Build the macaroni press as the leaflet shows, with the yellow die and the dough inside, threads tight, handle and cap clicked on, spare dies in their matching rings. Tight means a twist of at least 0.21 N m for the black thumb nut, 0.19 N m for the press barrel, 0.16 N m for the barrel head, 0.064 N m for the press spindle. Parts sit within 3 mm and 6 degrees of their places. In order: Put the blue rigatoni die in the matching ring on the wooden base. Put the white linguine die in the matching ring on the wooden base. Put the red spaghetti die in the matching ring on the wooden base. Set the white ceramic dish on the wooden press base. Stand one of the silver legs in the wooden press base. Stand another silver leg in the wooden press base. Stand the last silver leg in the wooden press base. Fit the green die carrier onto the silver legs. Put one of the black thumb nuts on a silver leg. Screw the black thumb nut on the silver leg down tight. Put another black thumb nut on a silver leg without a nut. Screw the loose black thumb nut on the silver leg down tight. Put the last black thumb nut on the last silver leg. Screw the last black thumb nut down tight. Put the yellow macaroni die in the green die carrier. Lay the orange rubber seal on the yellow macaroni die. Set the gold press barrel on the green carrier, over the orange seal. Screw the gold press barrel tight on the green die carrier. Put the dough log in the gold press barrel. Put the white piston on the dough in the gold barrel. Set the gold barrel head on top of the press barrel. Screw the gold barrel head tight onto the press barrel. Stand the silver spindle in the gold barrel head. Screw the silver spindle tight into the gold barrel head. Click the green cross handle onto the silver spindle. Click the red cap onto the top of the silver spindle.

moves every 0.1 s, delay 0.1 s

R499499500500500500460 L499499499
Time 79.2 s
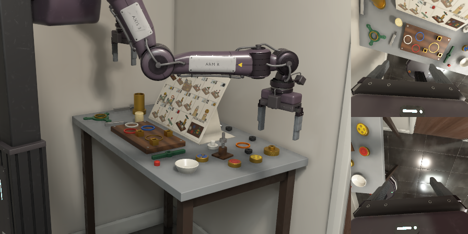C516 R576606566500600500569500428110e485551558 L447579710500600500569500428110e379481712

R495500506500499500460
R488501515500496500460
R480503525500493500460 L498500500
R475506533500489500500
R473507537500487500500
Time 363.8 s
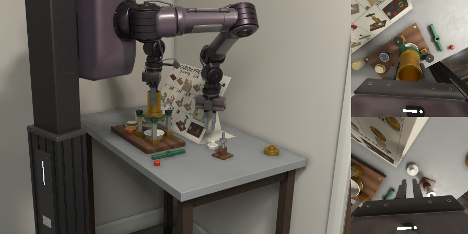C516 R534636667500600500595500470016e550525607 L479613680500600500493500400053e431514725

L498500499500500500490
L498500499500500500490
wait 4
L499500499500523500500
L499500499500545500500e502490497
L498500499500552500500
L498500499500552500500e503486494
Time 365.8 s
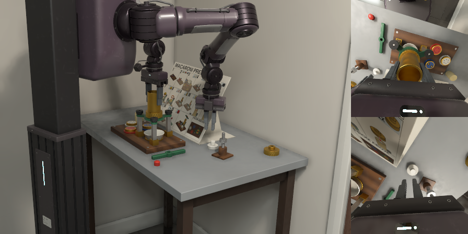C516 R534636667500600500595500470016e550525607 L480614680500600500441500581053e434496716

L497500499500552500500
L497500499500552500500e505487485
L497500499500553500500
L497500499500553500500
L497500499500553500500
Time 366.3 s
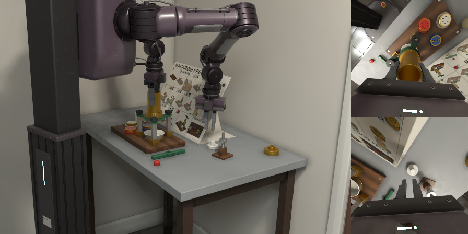C516 R534636667500600500595500470016e550525607 L480614679500600500536500593053e437488708

L497500499500553500500e504493489
L497500500500553500500e503497493
L497499500500553500500e501502500
L497499500500553500500e501502501
L498499500500549500510e501503502
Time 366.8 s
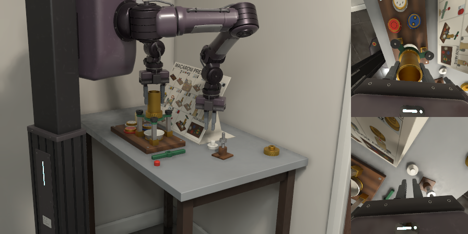C516 R534636667500600500595500470016e550525607 L479614679500600500598500519053e438485704

L498499500500530500500
L498499500500510500500
hold
hold
hold
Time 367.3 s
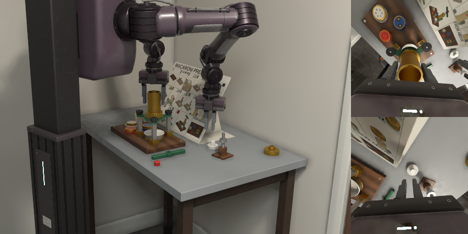C516 R534636667500600500595500470016e550525607 L479614679500600500598500482063e438485704

L499500500500496500500
L499500500500478500500
L499500499500458500500
L499499500500449500500
L499499500500447500500
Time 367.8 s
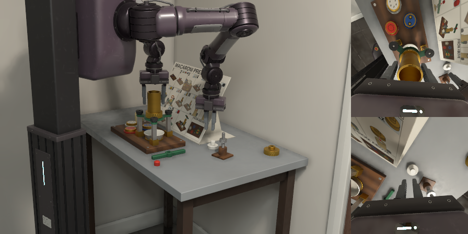C516 R534636667500600500595500470016e550525607 L479614679500600500597501525063e437488707

L499500500501447500500
L499500500501447500500
L498499499500447500500e497513511
L498499500500448500500
L498500500500448500500
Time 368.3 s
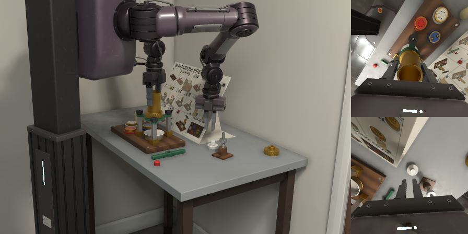C516 R534636667500600500595500470016e550525607 L479614679499600500531500595063e435495715

L499500500500447500500
L499499500501447500500e498514508
L499499500501447500500
L498500499500447500500
L499500500500447500500e497513507
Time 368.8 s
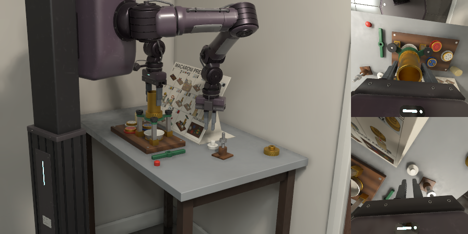C516 R534636667500600500595500470016e550525607 L479614679500600500436500577063e433503721

L499500500501448500500
L498499499501448500500
L498499499500447500500
L499500500500447500500e497513506
L499500500500448500500
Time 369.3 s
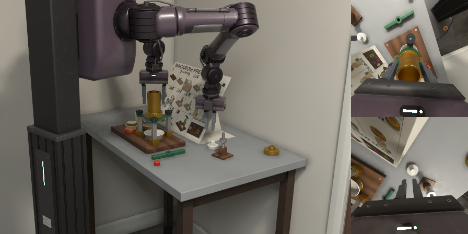C516 R534636667500600500595500470016e550525607 L479614679499600500401499488063e431511724

L499499500500448500500
L499499500500447500500e499503501
L498500500501447500500e501497499
L498500499501447500500
L499500499500451500500e501499499
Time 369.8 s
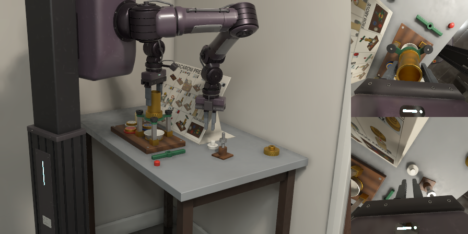C516 R534636667500600500595500470016e550525607 L479614679500600500456500410063e430515726

L499499500500470500500
L499499500500489500500
hold
L498499500500500500460
L498499500500501500460
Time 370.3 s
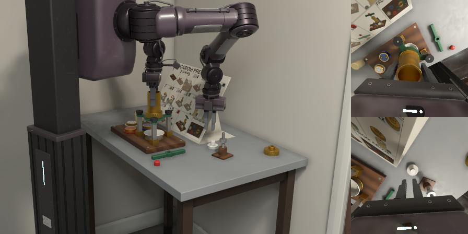C516 R534636667500600500595500470016e550525607 L479614679499600500493500400063e431515725

L499499500500501499460
hold
L499500500500500500460
L498500499500500500490e501497499
L498500499500500500490
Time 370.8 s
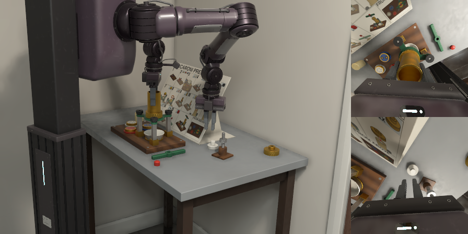C516 R534636667500600500595500470016e550525607 L479614680500600500492500400052e430515725

L498500499500500500490
hold
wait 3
L498500499500523500500
L498500499500546500500
L498500499500553500500e503488495
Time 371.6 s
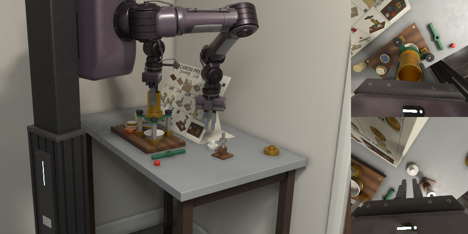C516 R534636667500600500595500470016e550525607 L479614680500600500479500402052e431513725

L498500499500554500500
L498500499500555500500e504484492
L498500499500555500500
L498500499500554500500
L498500499500554500500
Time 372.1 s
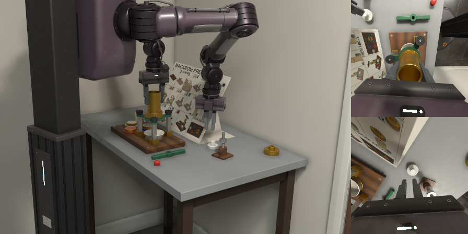C516 R534636667500600500595500470016e550525607 L479614680500600500406500466052e432505722

L498500498500555500500e505485490
L498500498500555500500
L498500498500555500500
L497500499500555500500e505485487
L497500499500555500500
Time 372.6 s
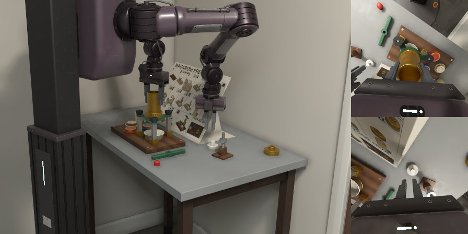C516 R534636667500600500595500470016e550525607 L479614680500600500422500563052e434498717

L497500499500554500500
L497500499500554500500
L497500499500555500500e506486484
L497500499500555500500
L497500499500555500500
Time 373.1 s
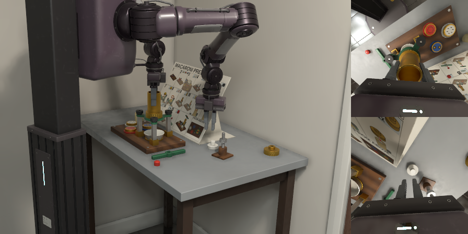C516 R534636667500600500595500470016e550525607 L480614680500600500514500599052e436490710

L497500499500554500500
L497500499500554500500e503495491
L497500500500555500500e502498496
L497500500500551500500e501501500
L498500500500532500500
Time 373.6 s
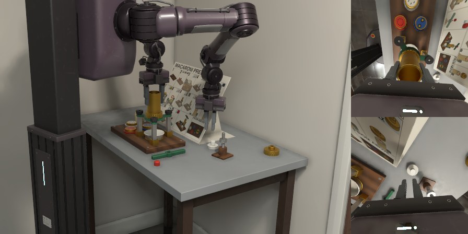C516 R534636667500600500595500470016e550525607 L479614679500600500592500540052e438485704

L498499500500512500500
hold
hold
L498499500500513500500e501501500
L498499500500523500500e500505505
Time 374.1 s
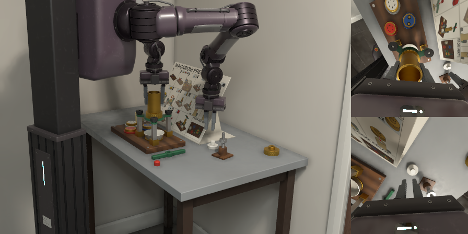C516 R534636667500600500595500470016e550525607 L479614679500600500599500513052e438485704

L498499499500519500500
hold
hold
L498500499499503500511
hold
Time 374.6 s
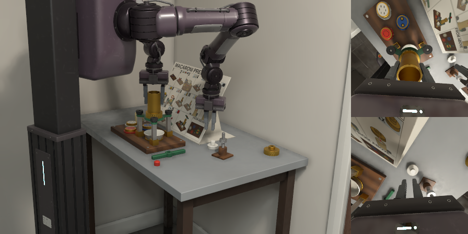C516 R534636667500600500595500470016e550525607 L479614680500600500600500493053e438486705

L498500499500502500500
hold
hold
hold
hold
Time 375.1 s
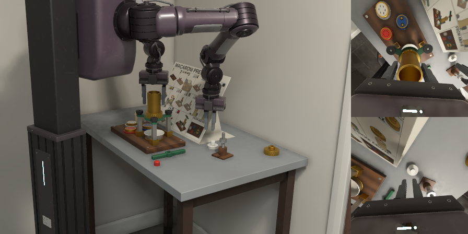C516 R534636667500600500595500470016e550525607 L479614679500600500600500491063e438486705

hold
hold
L499485500
L498471500500500500489
L497462503500498500500
L496460509500496500500
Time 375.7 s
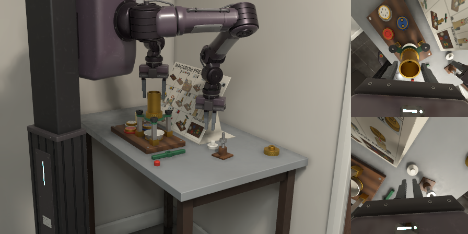C516 R534636667500600500595500470016e550525607 L479606680500600500600500491063e434482704

L492471524500492500500
L489487539500488500500e473501521
L487500545500485500500e474518535
L487507546500483500500e475528540
L487510544500481501500e476534538
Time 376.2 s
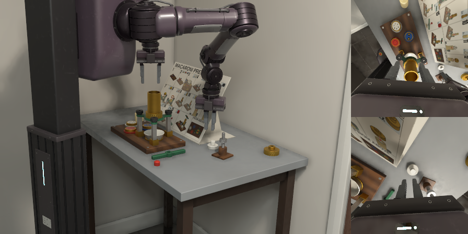C516 R534636667500600500595500470016e550525607 L475597697500600500599500511052e418479713

L487512541500480501500e477537534
L487514540501479500500e477538530
L488515539501479500500e480533522
L489517538501479500500e482530517
L489519538501479500500e486528513
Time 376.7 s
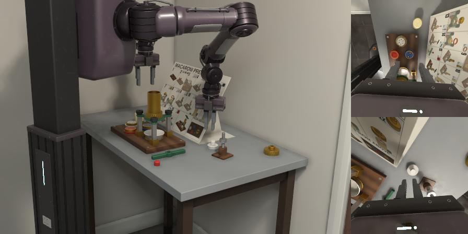C516 R534636667500600500595500470016e550525607 L468604720500600500587501548052e405497730

L489521537500479500500
L489523536500480500500
L490526534501481500500
L491529532501481500500e498526506
L491534530500482500500e499531506
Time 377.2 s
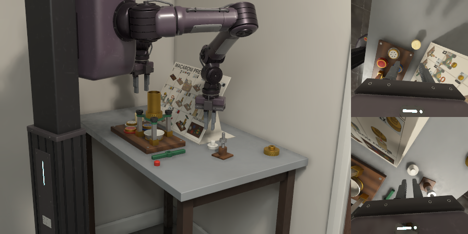C516 R534636667500600500595500470016e550525607 L462618740499600500563501578052e398509735

L492537526500485500500
L495534516501489499500
L497528507501493499500
L499519502
L500510499501499500500
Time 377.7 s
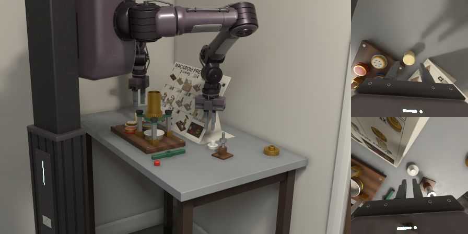C516 R534636667500600500595500470016e550525607 L459636750500600499544501590052e399523737

L500504499
hold
L499499499
hold
L499500499
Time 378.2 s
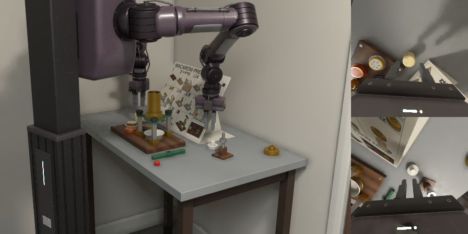C516 R534636667500600500595500470016e550525607 L460638750500600500544500590052e400525737

L499507499
L498515498500500499500
L499517498
L499515499
L500511499
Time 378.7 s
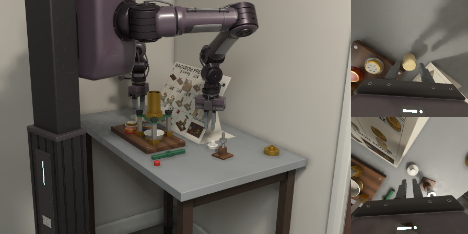C516 R534636667500600500595500470016e550525607 L459644749500600500544500590052e401528737

L499506499
L499502499
hold
hold
L499499500500500500497
L499499500500500500496
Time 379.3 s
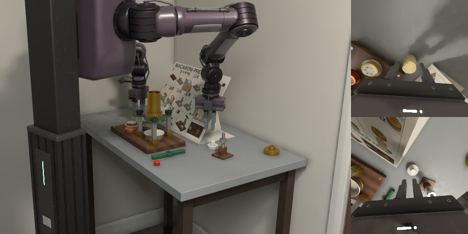C516 R534636667500600500595500470016e550525607 L459647749500600500544500590052e402530737

hold
hold
L499499499500500500497
hold
L500499499500500500497
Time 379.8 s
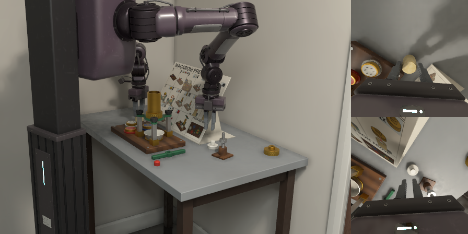C516 R534636667500600500595500470016e550525607 L459647749500600500544500590045e402530737

hold
L499500499500500500497
L499500499
hold
L499500499500500500497
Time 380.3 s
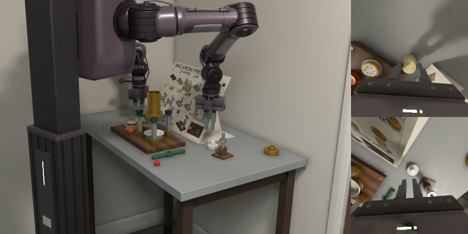C516 R534636667500600500595500470016e550525607 L459647749500600500544500590040e402530737

hold
hold
L499487498
L500473496
L503460490500500500497
L505454481500500500496
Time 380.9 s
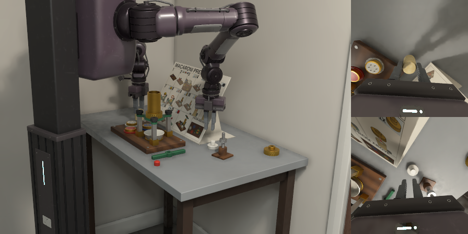C516 R534636667500600500595500470016e550525607 L459641749500600500544500590038e400527737

L507454474500500500509
L508457470500501500497
L508460467500501500496
L509462465500500501509
L510463463
